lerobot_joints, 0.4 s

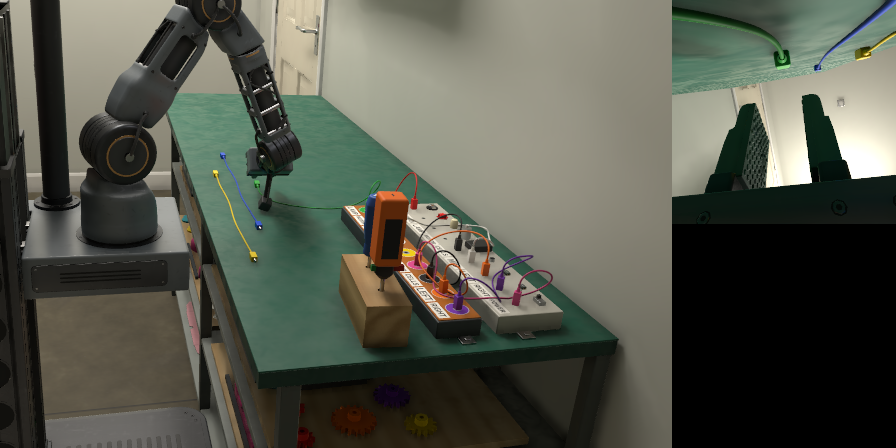R joints -17 27 130 92 56 28, 384 261 55, -1 86 -50, -100 0 1, 28. Torso joints 418. Base. Camera 41 -1372 576, 29 89 -36, 96 -28 8
{"j1.pos": -16.8, "j2.pos": 26.9, "j3.pos": 129.8, "j4.pos": 91.8, "j5.pos": 56.0, "j6.pos": 27.8, "grip.pos": 30, "t1.pos": 417.9, "forward.pos": 0.0, "left.pos": 0.0, "turn_left.pos": 0.0}

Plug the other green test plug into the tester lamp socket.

{"j1.pos": -21.3, "j2.pos": 29.9, "j3.pos": 131.0, "j4.pos": 103.3, "j5.pos": 53.2, "j6.pos": 22.0, "grip.pos": 30, "t1.pos": 417.9, "forward.pos": 0.0, "left.pos": 0.0, "turn_left.pos": 0.0}
